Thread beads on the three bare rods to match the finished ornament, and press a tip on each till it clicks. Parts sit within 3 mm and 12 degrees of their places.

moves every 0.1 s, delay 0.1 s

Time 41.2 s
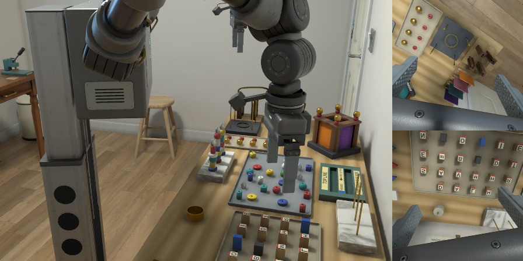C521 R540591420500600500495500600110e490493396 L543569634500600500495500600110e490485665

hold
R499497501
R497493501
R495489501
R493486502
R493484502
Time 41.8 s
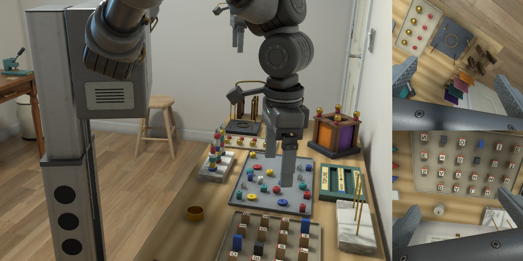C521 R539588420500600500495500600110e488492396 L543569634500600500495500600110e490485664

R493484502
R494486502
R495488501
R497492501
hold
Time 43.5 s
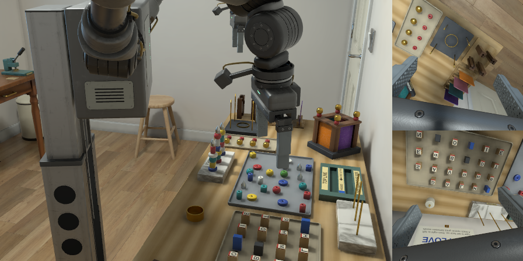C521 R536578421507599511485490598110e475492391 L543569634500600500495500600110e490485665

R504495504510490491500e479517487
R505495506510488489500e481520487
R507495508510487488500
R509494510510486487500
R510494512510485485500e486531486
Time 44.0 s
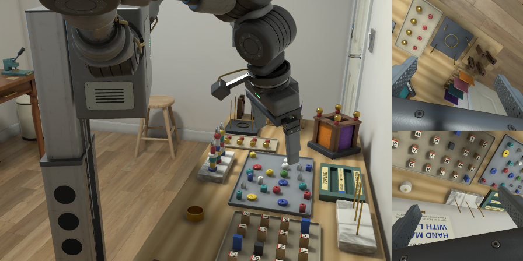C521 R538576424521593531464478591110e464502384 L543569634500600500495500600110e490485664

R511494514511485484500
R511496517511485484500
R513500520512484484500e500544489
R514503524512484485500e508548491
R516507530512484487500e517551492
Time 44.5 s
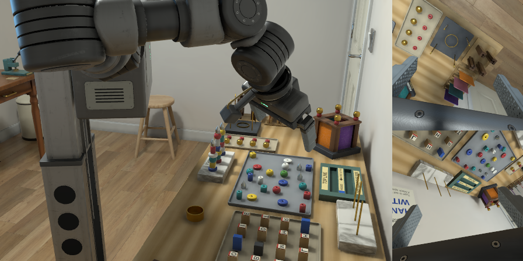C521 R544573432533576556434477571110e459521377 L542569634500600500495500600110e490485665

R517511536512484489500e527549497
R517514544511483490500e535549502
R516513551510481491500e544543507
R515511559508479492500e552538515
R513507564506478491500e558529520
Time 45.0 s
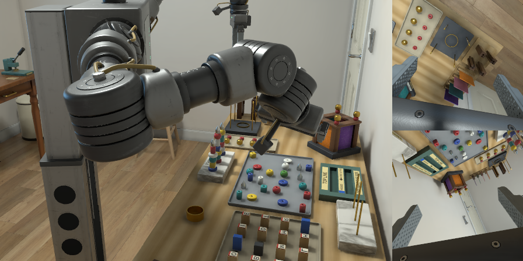C521 R553579453525555580411481541110e475547377 L543569634500600500495500600110e490485665

R509505568505477491500e560519525
R506501568502476490500e561507530
R502498567499475489500e561499536
R497497565497475488500e559489539
R494498560495475488500e554478542
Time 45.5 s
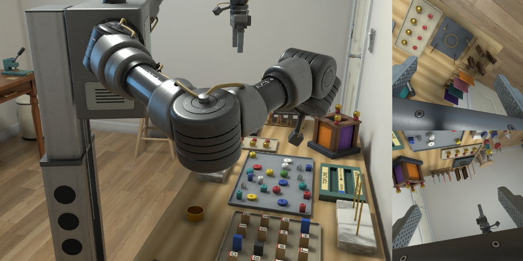C521 R558581488496548587400497496110e508555392 L543569634500600500495500600110e490485664

R492498554493475487500e550469545
R492499547491477487500e545464546
R491501539490478487500e536460547
R492502532488479486500e530457547
R494502525487480486500e523453547
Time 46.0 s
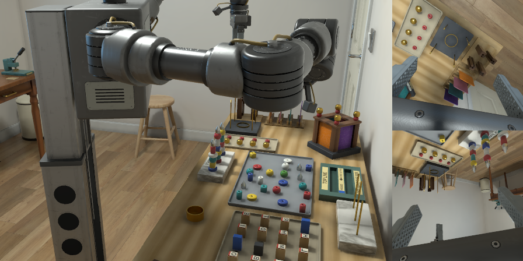C521 R554581516471563572414515452110e534539416 L543569634500600500495500600110e490485664

R497502518486482486500e515450545
R500502511486484486500e509453545
R503501506486485487500e504455542
R506500501486487487500e499456541
R508499498486489488500e495460538
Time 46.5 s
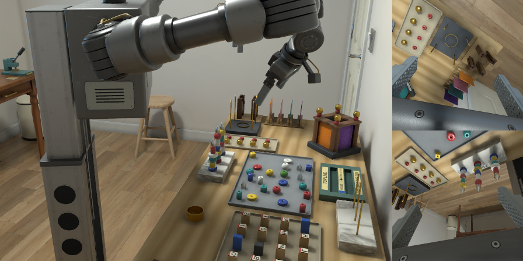C521 R554582525471586542440518422110e542514440 L543569634500600500495500600110e490485664

R509497495487490489500e492464535
R510495494488492490500e490467531
R510493493489493490500e490471528
R509493492490494491500e490476525
R509493493491495493500e490481521
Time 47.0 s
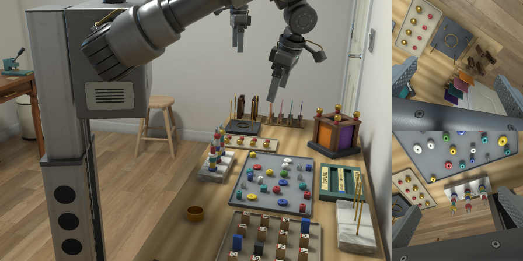C521 R559580523484597516457508410110e538495458 L543569634500600500495500600110e490485664

R508494494493497495500e491485518
R506495495494498496500
R504496496496498497500
R502498498498499498500
R501499499
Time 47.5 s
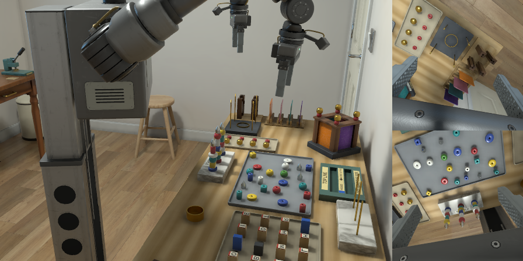C521 R562577520493600503464500407110e534487466 L543569634500600500495500600110e490485664

R500500499
hold
hold
R497502495498499495500
R494504488496498489500
R492506483495497485500
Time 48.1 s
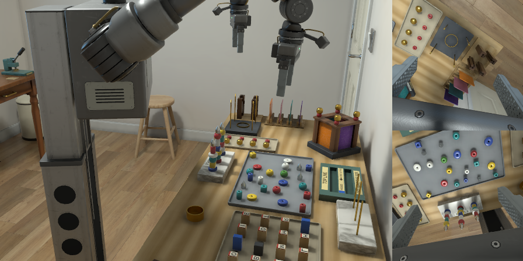C521 R562578519496600501464500407110e533487466 L543569634500600500495500600110e490485664

R491506481494496483500
R490506481494496481500
R490506481494497482500e490487505
R492505483495497484500
R494504487496497487500
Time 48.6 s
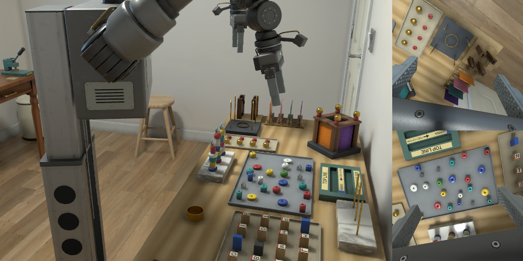C521 R557581509527596492470500405110e528481464 L543569634500600500495500600110e490485664

R496503492498499493500
R498501497499500498500
R500500499
hold
R500500499500500500460
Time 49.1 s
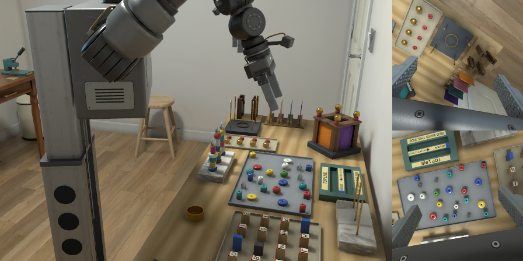C521 R556582505539591489472500404110e527479467 L543569634500600500495500600110e490485664

R501504496500500500460
R503509492500500500460
R504521488
R505533486500500500460
R506546484500500500460
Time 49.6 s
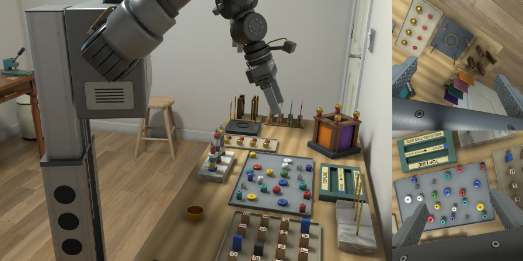C521 R557587502539591489472500404080e530482465 L542569634500600500495500600110e490485664

R506556484500500500471e531551494
R505564483e533565491
R505569483e530575485
R505566484e521570485
R505559485e513568480
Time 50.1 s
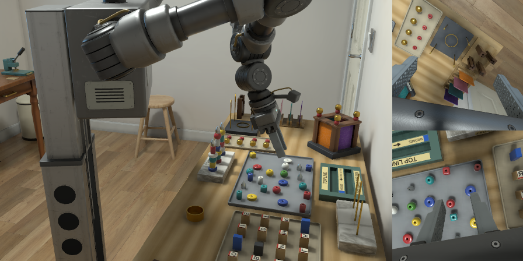C521 R560618494539592489472500404037e546512460 L543569634500600500495500600110e490485665

R504544487500500499500e506552479
R502530489
R502514494
R501504499
hold
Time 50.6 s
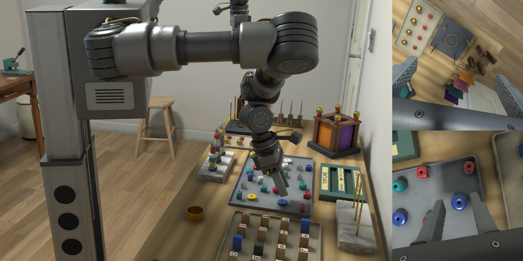C521 R561639487539591488472500404037e549535452 L543569634500600500495500600110e490485664

hold
R500508500
R500516500e500520496
R500519500e499527493
R501516500e499521495
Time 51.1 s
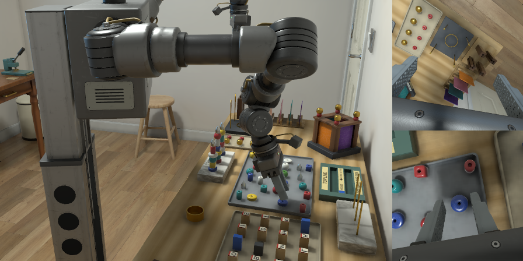C521 R561642488539591488472500404037e549539451 L542569634500600500495500600110e490485665

R500511500e499513498
R500505500
hold
hold
R500500500500500500486
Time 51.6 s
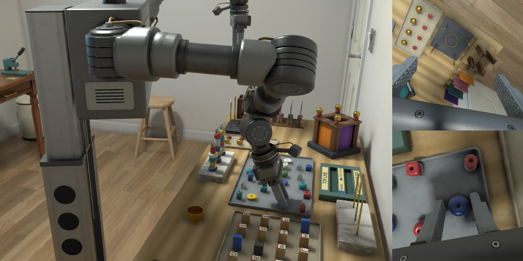C521 R562647488539591488472500404037e549545450 L543569634500600500495500600110e490485664

hold
hold
R499500500
R500498499
R503484496500500500495
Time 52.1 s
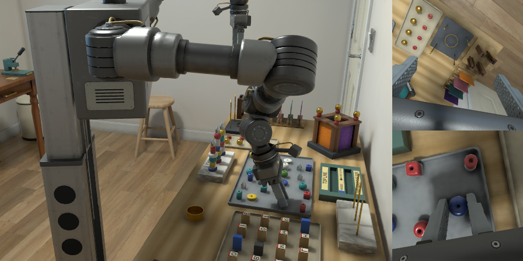C521 R562647488539591488472500404027e549545450 L543569634500600500495500600110e490485664

R508469491
R518465481
R526469471
R531472465e484476459
R533473463e482478461
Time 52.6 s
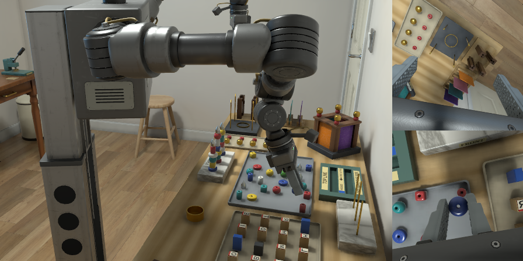C521 R570633478539591488472500404027e545535439 L542569634500600500495500600110e490485664

R533473464e482481466
R532473464
R533473464
R533476464
R534480462
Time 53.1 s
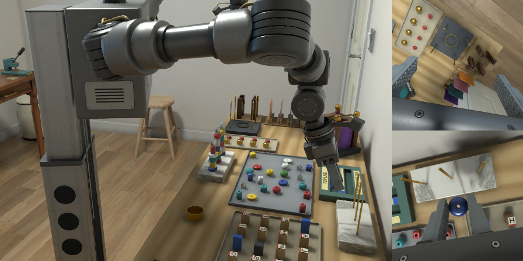C521 R588618458539591489472500404027e536525421 L542569634500600500495500600110e490485665

R534485462
R527491470
R519496479
R510498489
hold
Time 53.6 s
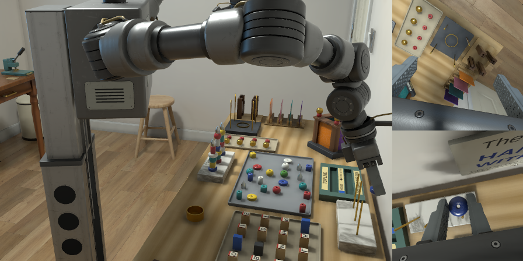C521 R602613442539591489472500404027e531524415 L543569634500600500495500600110e490485665

hold
hold
R493500503
R486501506
R484504507
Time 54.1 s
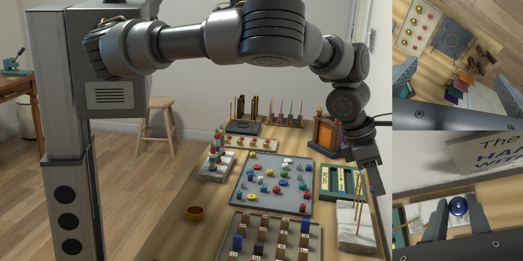C521 R600613443539591488472500404027e531524415 L543569634500600500495500600110e490485665

R486508507
R491513504
R497516501
R500515500
R500512500
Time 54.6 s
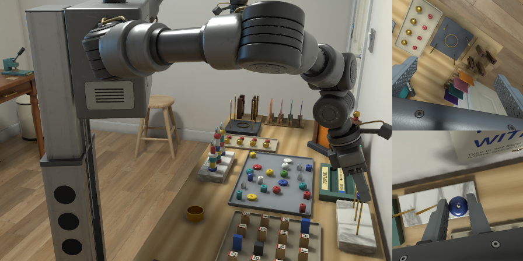C521 R595619445539591488472500404027e531527413 L543569634500600500495500600110e490485665

R499514500
R500519501
R500526500
R500531500
R500533500
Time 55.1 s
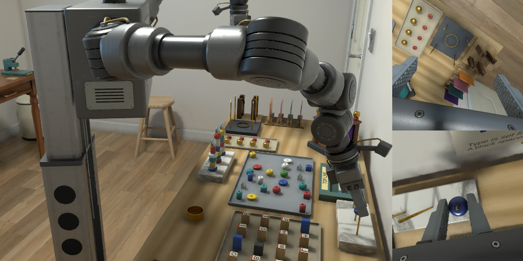C521 R595629445539591488472500404027e532533414 L543569634500600500495500600110e490485665

R500530500
R500522500
R499515500
R499508500
hold
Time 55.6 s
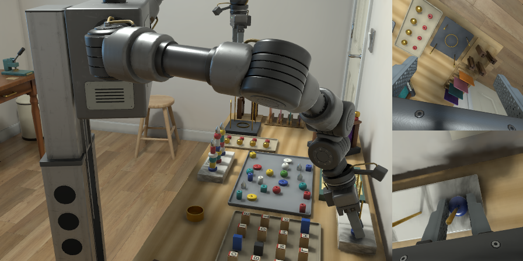C521 R595642445539591488472500404027e534542416 L543569634500600500495500600110e490485665

hold
R500499501500500500510
R500499501500500500509
hold
hold
R500497499
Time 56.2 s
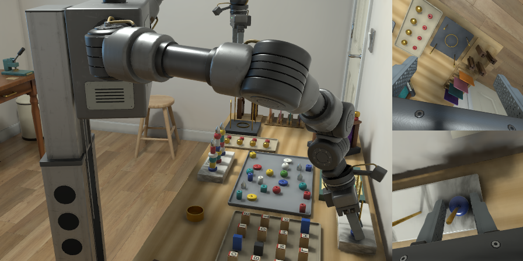C521 R595642445539591488472500404036e534542416 L543569634500600500495500600110e490485665

R500483499e500486499
R500466500
R499453501
R498451503
R493458515500497500500
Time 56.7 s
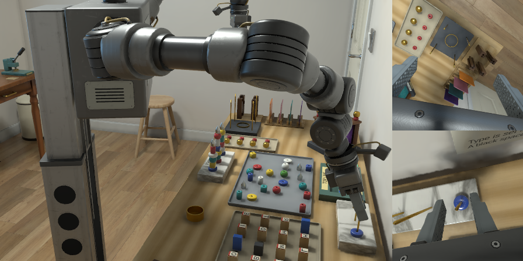C521 R595627445540591489472500404036e533534414 L543569634500600500495500600110e490485665

R487471530500494501500
R482488542500491501500e508486516
R480502548500488500500
R478509550500487500500
R478511550500487500500
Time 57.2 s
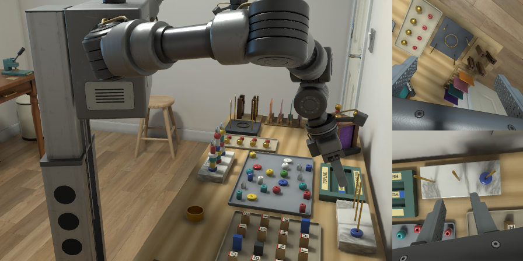C521 R587618465541591495487500401036e534525419 L543569634500600500495500600110e490485664

R478513548500487500500
R478514549500486501500
R478513550500486501500e516506534
R478513550500487500500e515506536
R478513549500487500500e514510537
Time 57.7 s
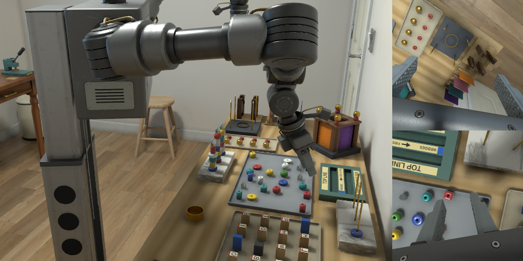C521 R575624491540591504512499401036e543529434 L543569634500600500495500600110e490485664

R478514549501486500500e512512536
R478513549501486500500
R477514548500487500500
R478513549500487500500
R478513549500487500500
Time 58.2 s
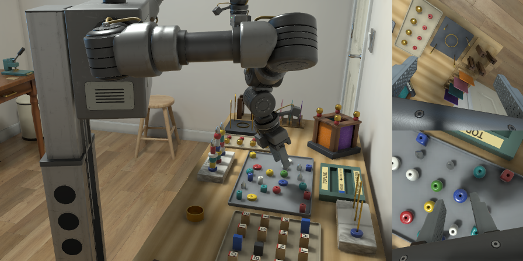C521 R564632518538591514536500407036e549535455 L543569634500600500495500600110e490485664

R478512548500487500500
R479512546500487500500e501512540
R483510536501491500500e499509531
R489507524501496500500
R493504512
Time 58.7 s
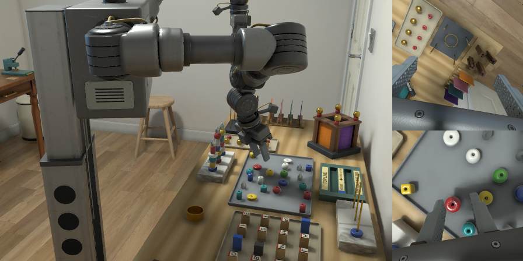C521 R554638541535591522554500416036e551542476 L543569634500600500495500600110e490485664

hold
hold
hold
R500508499
R500517499
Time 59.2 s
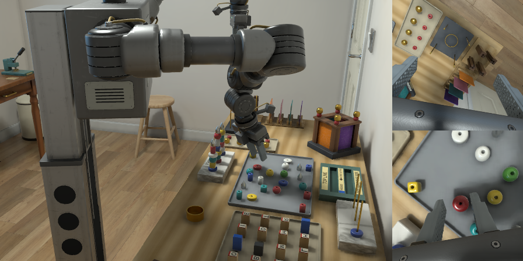C521 R553639543534591522555500416036e550543479 L543569634500600500495500600110e490485665

R500519499
R501516499
R500511499
R500506500
hold
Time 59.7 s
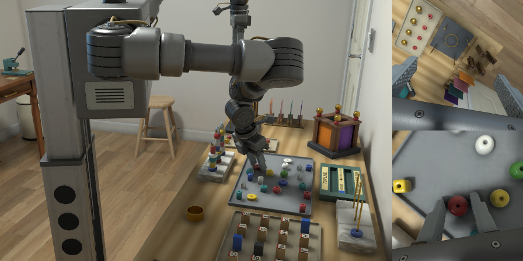C521 R553647542534591522555500416036e550550479 L543569634500600500495500600110e490485665

hold
R499499500500500500487
hold
R500500500
hold
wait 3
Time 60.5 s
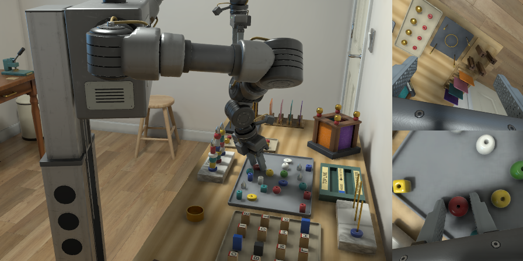C521 R553647543534591522555500416029e550550479 L543569634500600500495500600110e490485665

hold
R500497499
R503484495500502500495
R507472488500504500500
R516471475500508500500
R524476462500512500500e501474469
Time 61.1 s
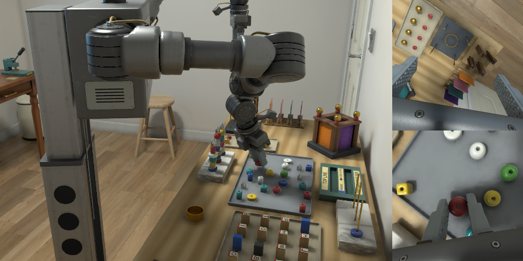C521 R554641540535591521552500415027e551545477 L543569634500600500495500600110e490485665

R528480456500513500500
R529482455500513500500
R529482455500514500500
R528482455499514500500
R528482455499514500500
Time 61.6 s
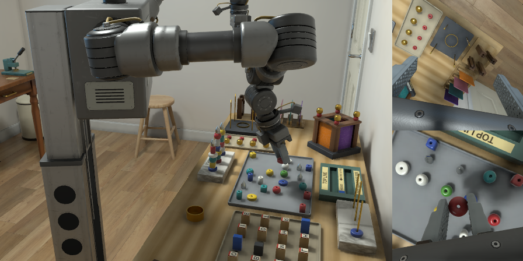C521 R568630518539591513531500405027e550534457 L543569634500600500495500600110e490485665

R529482455500514500500
R528482455500514500500e490484469
R528482455500514500500e490485473
R528482456500514500500e490488476
R528483455499514500500e490491477
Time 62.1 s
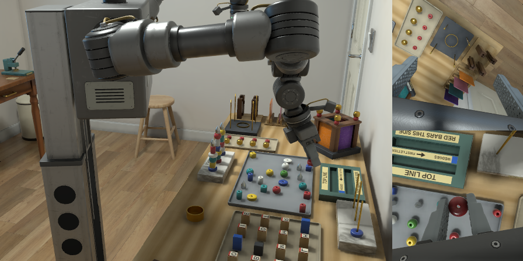C521 R583620493541591502505500400027e545527440 L543569634500600500495500600110e490485665

R528485454499514500500e491493481
R529488454500514499500e491494482
R529492453500514499500
R528495455500513500500
R522497464500508500500
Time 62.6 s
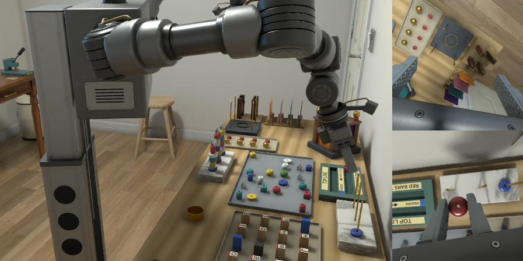C521 R598613469540591492479500402027e540524429 L543569634500600500495500600110e490485665

R515499476499504500500
R507500487
hold
R500500500500500499500
hold
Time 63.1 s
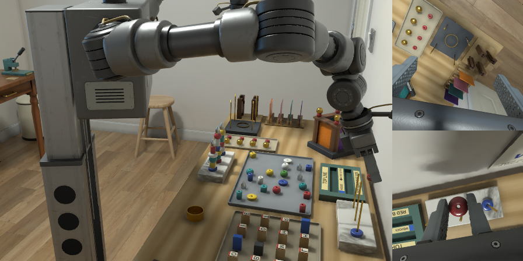C521 R605613457539591488471499404027e539525426 L543569634500600500495500600110e490485664

hold
R494499503
R488500506
R486502506
R489504504
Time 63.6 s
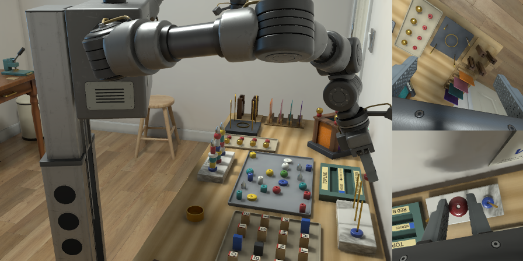C521 R603613458539591488471500404027e538524426 L543569634500600500495500600110e490485664

R494507502
R498509500
R500514500
R500518500
R500524500
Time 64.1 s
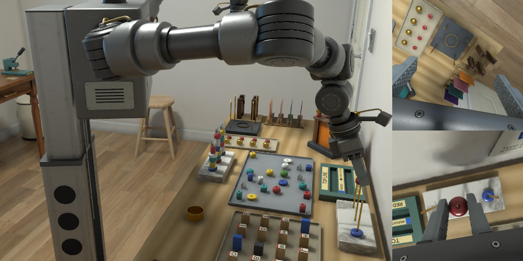C521 R600617459539591488471500404027e538527425 L543569634500600500495500600110e490485664

R500529500
R500531500e504518504
R500530500e504516505
R500528500
R500527500
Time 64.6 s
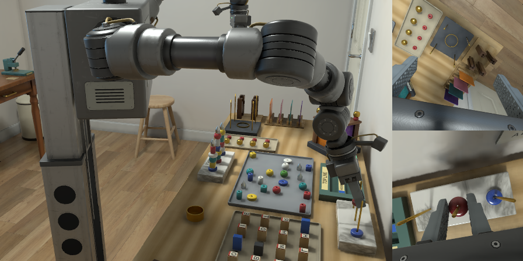C521 R600632459539591488471500404027e540536427 L543569634500600500495500600110e490485664

R499522500
R500514500
R500506500
hold
hold
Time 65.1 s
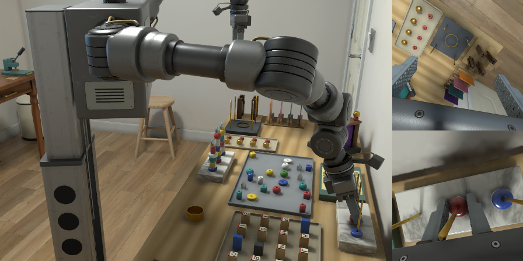C521 R600642459539591488471500404027e541543428 L543569634500600500495500600110e490485665

hold
R500500500500500500510
R500499500500500500509
hold
hold
R500498500
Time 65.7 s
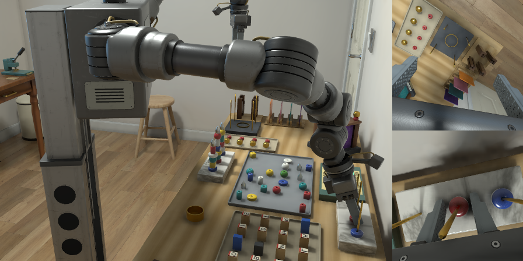C521 R600642459539591488471500404036e541543428 L543569634500600500495500600110e490485665

R500485500
R500469500
R500456500
R499451500e495466496
R498450503
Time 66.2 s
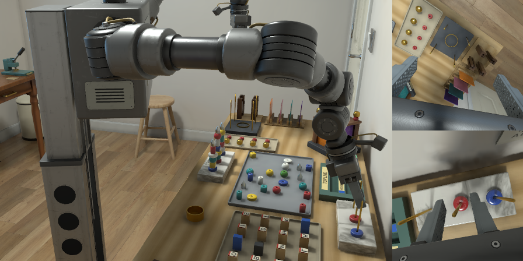C521 R600628459540591488471500404036e540535426 L543569634500600500495500600110e490485665

R496454507
R488473521
R481493534
R477510540
R476518541
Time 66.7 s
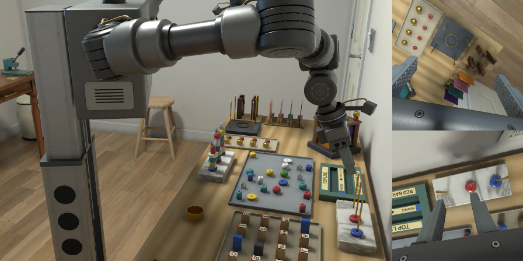C521 R594613470540591488471500404036e540523429 L542569634500600500495500600110e490485664

R477521540
R477522539e514511537
R477523538500501501500
R477523539
R477523540
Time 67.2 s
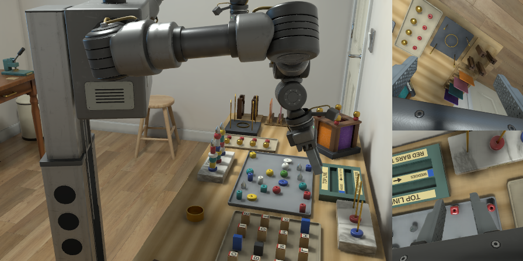C521 R582625491539591487470500405036e547529447 L543569634500600500495500600110e490485664

R477522539
R477522538
R478521537e502512544
R483517529e500503541
R488511520e499501529
